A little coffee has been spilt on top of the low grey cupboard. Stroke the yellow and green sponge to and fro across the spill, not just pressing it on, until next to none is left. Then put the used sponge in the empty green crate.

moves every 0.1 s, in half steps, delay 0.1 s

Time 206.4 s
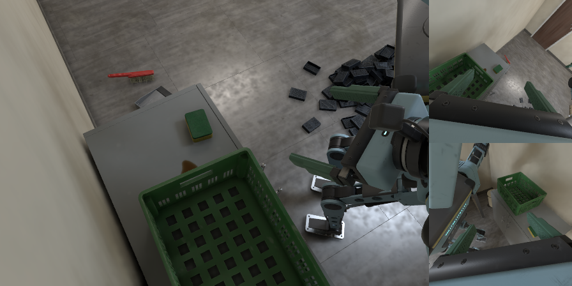C563 R562618412496558419403479490110e590647496 L535608311443562554554479582110e591636242

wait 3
L498502499
L497504498501498498500
L495506496
L494506498501498498500
L494506498503496500500
L492508497503496500500e508506496
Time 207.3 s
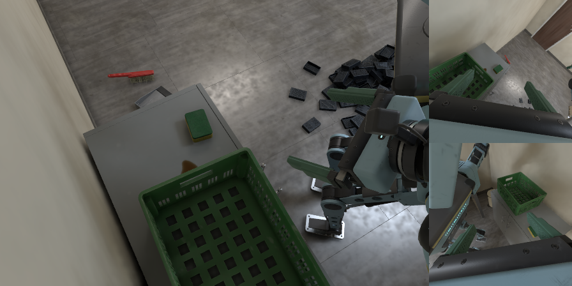C563 R562618412496558419403479490110e590647496 L535609311443562554553478582110e591636242

L492510494504496498500e510502497
L492510494502494497500e508504496
L489512495502494497500e502508497
L488514496504496498500e502512497
L488516496505496496500e502512497
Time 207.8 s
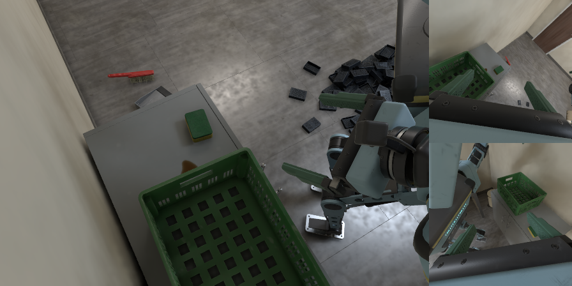C563 R562618412496558419403479490110e590647496 L533611310441562553549475584110e593638241

L488516496505494496500e502512497
L485518497505494496500e502512497
L485520497505494496500e502514497
L484520498505494496500e502512497
L484522501506496495500e500514497
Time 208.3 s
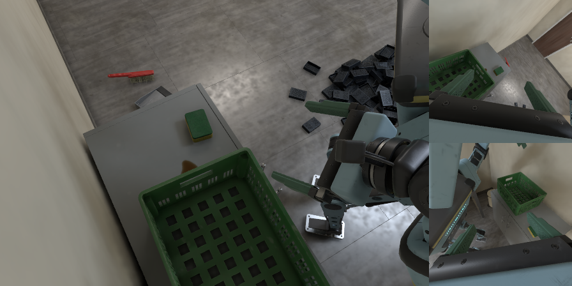C563 R562618412496558419403479490110e590648496 L529616308441561553543469584110e593641240

L486522502506496495500e497518498
L485526504505496496500e498514499
L484526505505496496500e498514499
L484524508506496495500e496512499
L485526511506498495500e490516500
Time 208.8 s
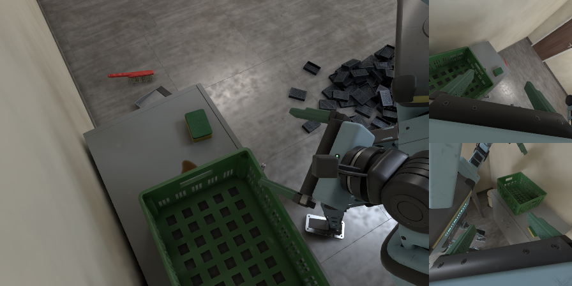C563 R562618412496558419403479490110e590648496 L525622309441560554539463584110e593645240

L483526513506498495500e490514500
L485528517506498495500e490512500
L486526519505498496500
L486526522505500496500
L485526524505500496500
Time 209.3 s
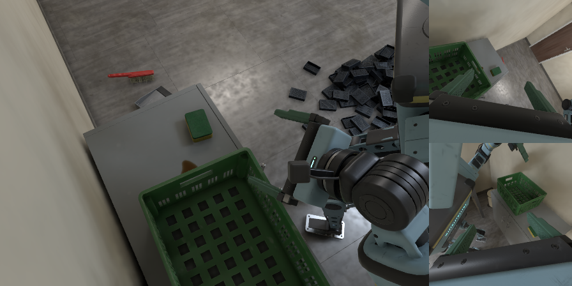C563 R562618412496558419403479490110e590648496 L520630313443560556535456583110e591649240

L487526525504500495500
L490524527504502495500
L490524530504502495500
L490526530502502497500e465528511
L490524530501502496500
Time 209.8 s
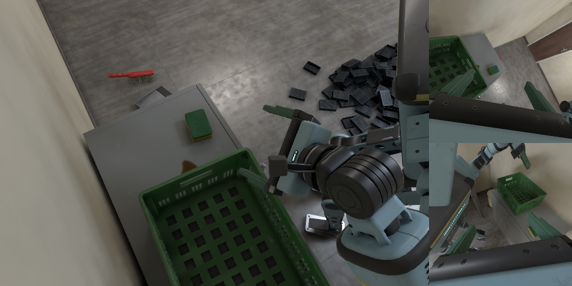C563 R562618412496558419403479490110e590647496 L517637320446560559534451580110e585653242

L496522529
L496522532501502498500e488496503
L496522529500502497500
L497520528500502497500
L497520528500502497500
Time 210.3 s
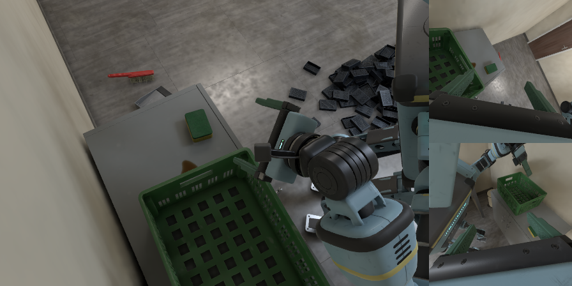C563 R562618412496558419403479490110e590648496 L515643328449561560534450580110e579655244

L498520526500502497500
L499520524498502499500e498480499
L501520523498502499500
L501516518498500499500
L500516520497502498500
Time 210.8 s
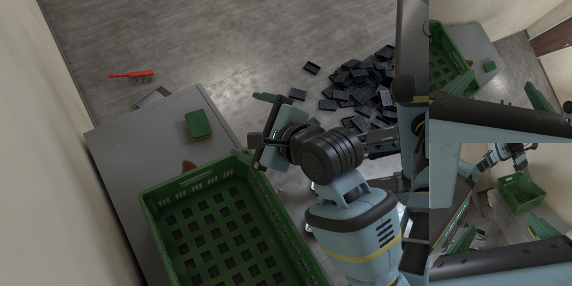C563 R562618412496558419403479490110e590648496 L515648335451563560535450580110e576655246

L500516517
L499516514498500499500
L502514511498500499500e506474495
Re500498503 L502514511497500498500e540412482
L501510508497500500500e536424484
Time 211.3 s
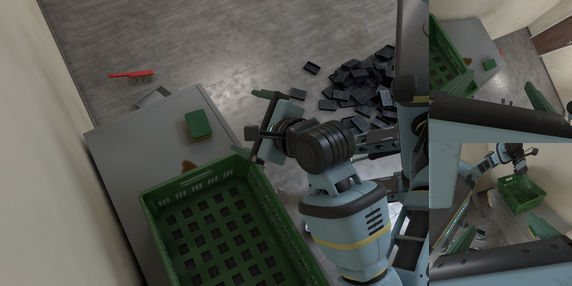C563 R562618412496558419403479490110e590647496 L515653339452565560534451580110e573654248

L500516507e526444492
L500516503498498499500e523456492
L500512500498498499500
L502512501498498499500
L500510503498498499500
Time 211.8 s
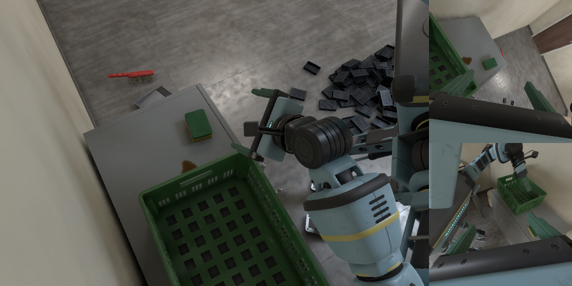C563 R562618412496558419403479490110e590647496 L515655342453566558535453581110e577644246

L500508503
L500504503498500499500
Le502490501
hold
L500500500
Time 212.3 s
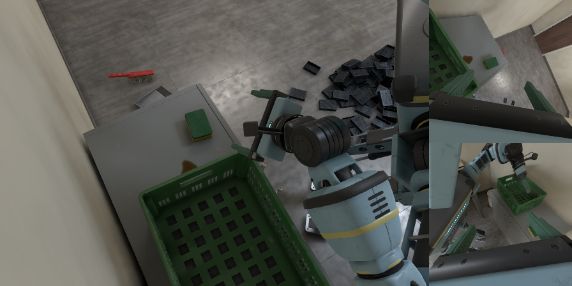C563 R562618412496558419403479490110e590648496 L516657342453567557534454582110e577643246

hold
hold
hold
L497506518498496496500
L492514538495494489500e456482530
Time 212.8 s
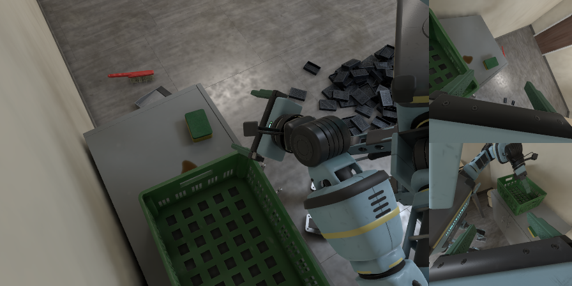C563 R562618412496558419403479490110e590648496 L516657342453567557534454582110e577642246

L486522564491488481500e426472557
L482532581488482476500
L485538588484478478500
L486542584479474485500
L487546572476472492500
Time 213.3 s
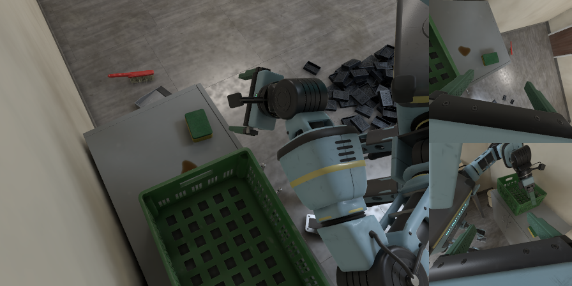C563 R562618412496558419403479490110e590648496 L512664360458579545515457589110e559633263

L488546563472474497500
L489548556472474502500e454464610
L489550549472474507500e464466613
L488552541473476510500
L487556535473478513500
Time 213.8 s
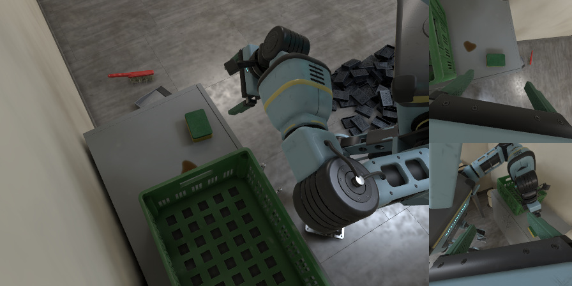C563 R562618412496558419403479490110e590647496 L509677376453587513491480598110e544623293

L484560528474478518500
L483562523476480522500
L481568516479482525500
L477574511482484529500
L472576504485486531500e492540576
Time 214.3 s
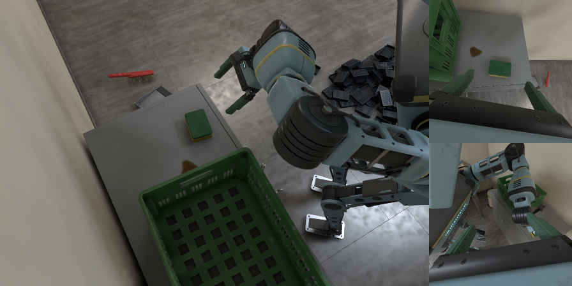C563 R562618412496558419403479490110e590647496 L504693384439577483473499596110e539626320

L471572499490490530500e494544562
L476558495494494525500e495540541
L484540495497498518500e497530525
L492518497
L498506499
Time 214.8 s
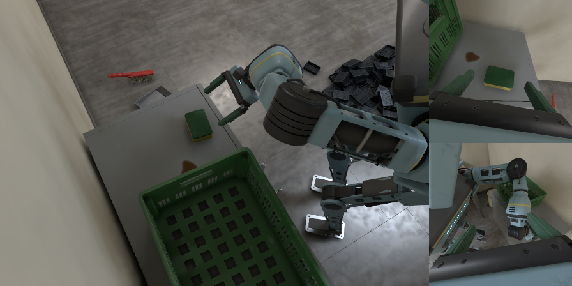C563 R562618412496558419403479490110e590647496 L498709384424559472465500594110e537636334

hold
hold
L488512496502500494500
L475526494504502488500
L462542492506502485500
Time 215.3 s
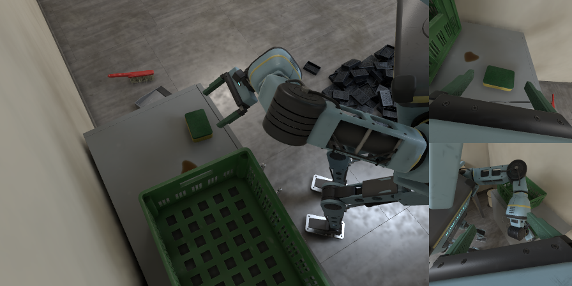C563 R562618412496558419403479490110e590648496 L497711383425559472465500594110e537637333

L455554490506502482500
L460556490506502485500
L472552492504502491500
L482544494e498524503
L488534496501502498464
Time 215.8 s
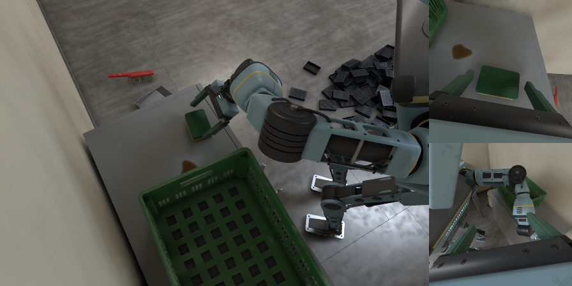C563 R562618412496558419403479490110e590648496 L487724381433570476467500594110e535646329

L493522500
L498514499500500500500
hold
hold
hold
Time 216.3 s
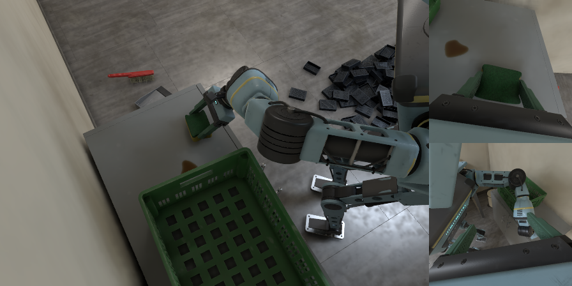C563 R562618412496558419403479490110e590647496 L485729380433570477467500595076e535648330

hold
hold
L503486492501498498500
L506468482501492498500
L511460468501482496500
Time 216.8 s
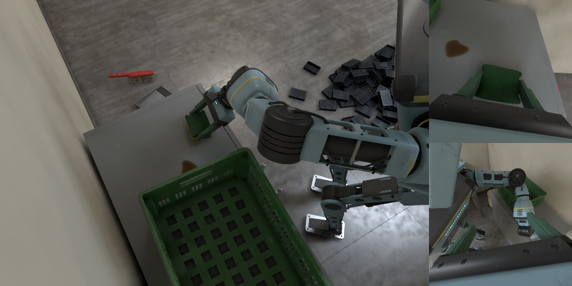C563 R562618412496558419403479490110e590647496 L485728380433570477467500594075e535648329

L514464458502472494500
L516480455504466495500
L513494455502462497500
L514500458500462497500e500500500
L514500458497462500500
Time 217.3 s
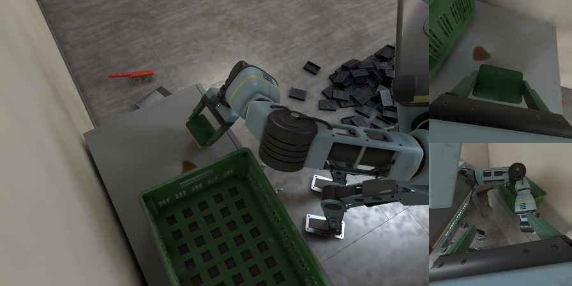C563 R562618412496558419403479490110e590647496 L489721369444574462444499583091e534644324

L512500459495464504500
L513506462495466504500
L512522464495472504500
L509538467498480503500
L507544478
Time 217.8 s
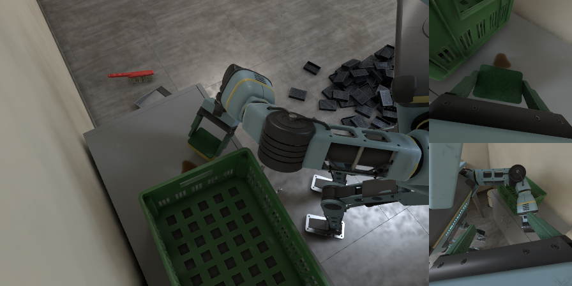C563 R562618412496558419403479490110e590648496 L492723359457571444421500561084e534647324

L505538484
L503524492
hold
hold
hold
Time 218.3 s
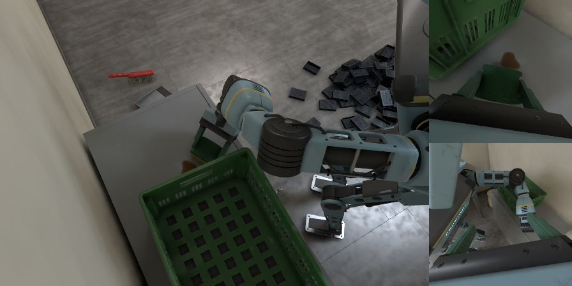C563 R562618412496558419403479490110e590648496 L493730355458570442419499558076e534651324

L485508487
L463506476
L441506462
L424506454
L418506450
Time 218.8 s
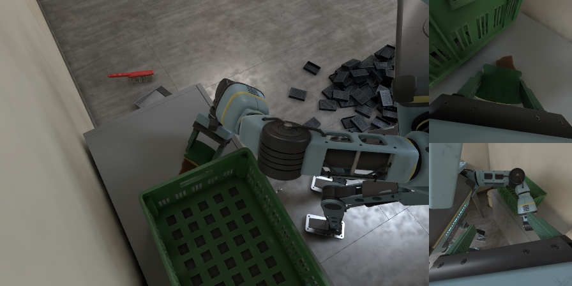C563 R563618412496558419403479490110e590648496 L487730351458570442419500558075e534652322

L417504451e500524483
L432504458e498526489
L452506470
L492506494
L531504515
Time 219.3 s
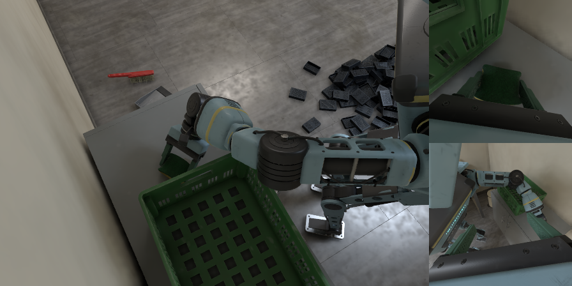C563 R562618412496558419403479490110e590647496 L469730341459570442418500558075e534656319

L567506534
L589506545
L582504543
L558504530
L512506507
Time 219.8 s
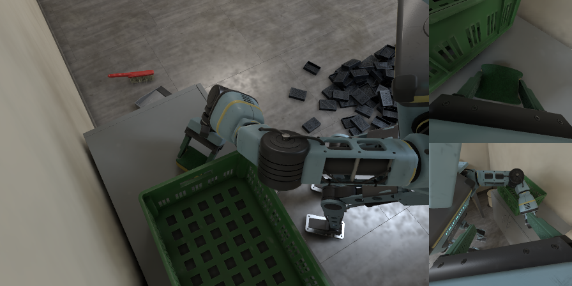C563 R562618412496558419403479490110e590647496 L484730348458570442419499558075e534654318

L471506486
L433504466
L411504452
L419504455
L444504469500500500500
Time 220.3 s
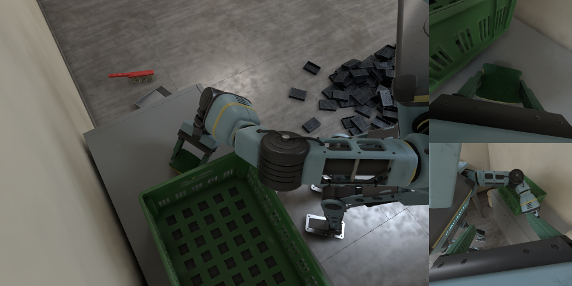C563 R563618412496558419403479490110e590647496 L476730344459570442418500558075e534655318

L486504492
L528504516
L565504533e499484502
L589506545
L582506543
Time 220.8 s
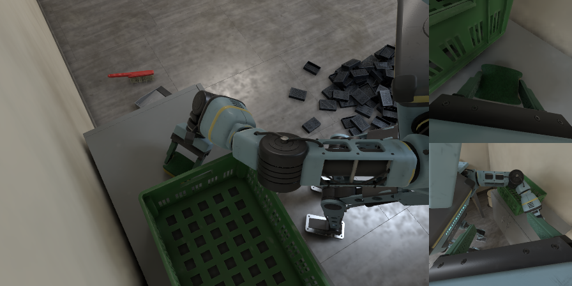C563 R562618411496558419403479490110e590647496 L476730344459570442418499558076e534655318

L556504531
L512504507
L472504484
L435506467
L411506455
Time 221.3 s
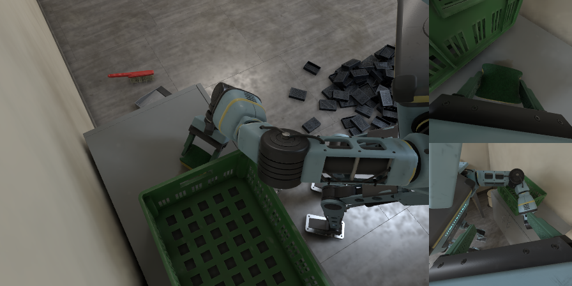C563 R562618412496558419403479490110e590647496 L484730349458570442418499558076e534654319

L419504455
L442504467
L486504492
L528504516
L567504534
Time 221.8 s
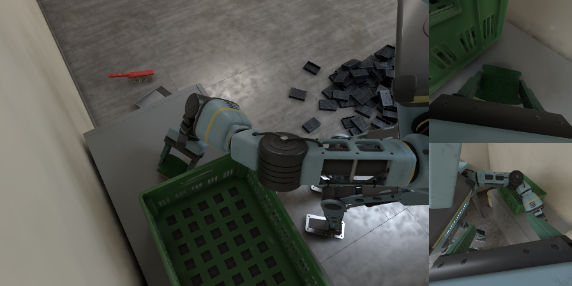C563 R562618412496558419403479490110e590647496 L469730340459570442418500557075e534657318

L588504549e501484506
L584498564e500488527
L566492573e501492546
L540490571
L519488559
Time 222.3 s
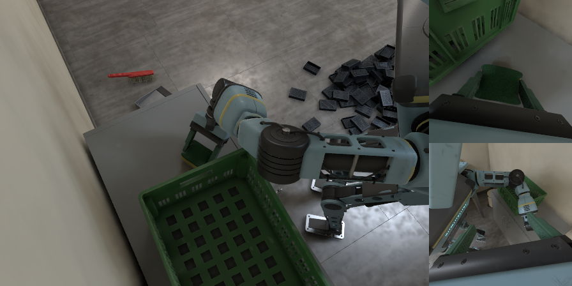C563 R562618412496558419403479490110e590648496 L488729354458570442418499558075e534653323

L508492533
hold
hold
hold
L495484494500502500500
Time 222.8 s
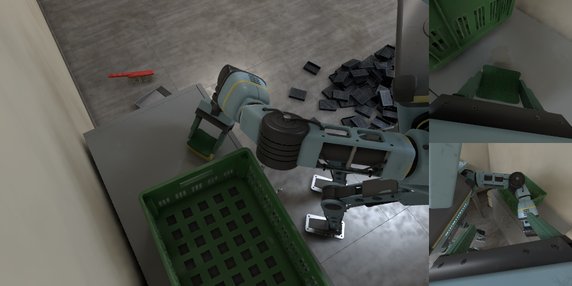C563 R562618412496558419403479490110e590647496 L490728362459570442418500558075e534653329

L488464486
L478440476501504498500
L474422468501508498500
L470410463501508498500
L470406463500508500500
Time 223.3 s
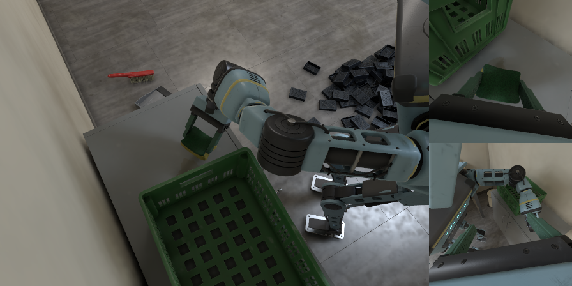C563 R562618412496558419403479490110e590647496 L486716357457571444421500561075e534646322

L468404462500508500500
L468404462501508498500e515446456
L470406456501508498500e519446454
L473412448500510500500
L480422436500512500500
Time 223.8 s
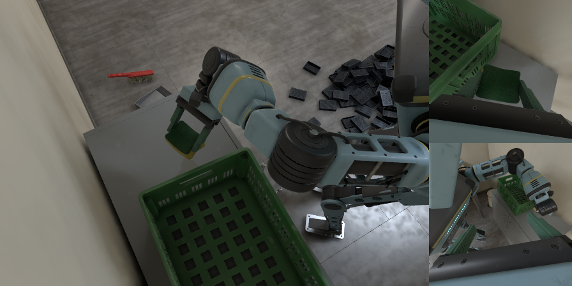C563 R562618412496558419403479490110e590648496 L478690347454572448425500567075e538632309

L490436423501514498500
L500454408501518498500
L509472400501520498500
L517494399502518497500
L521512401502518497500
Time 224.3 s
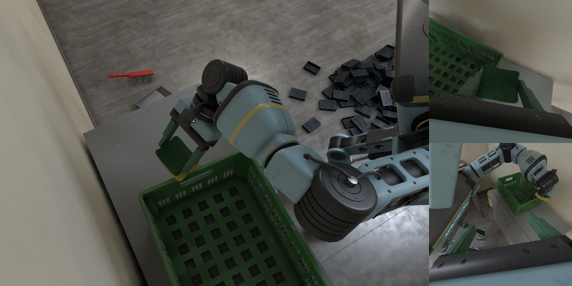C563 R562618412496558419403479490110e590648496 L476675325447573456436500577075e547626285

L519532407501518498500e554548399
L518550414501516498500
L515572429501514498500
L510588445501512498500
L508600459501510498500
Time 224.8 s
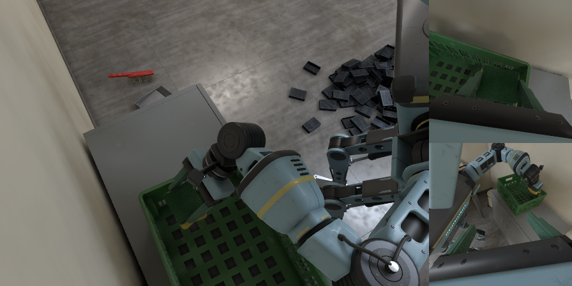C563 R562618412496558419403479490110e590648496 L481685301443575466449500586075e560638260

L506602468501508498500e519532477
L506602472500506500500
L505600474500506500500
Re502500501 L505588476e507540490
L503572482e505532494
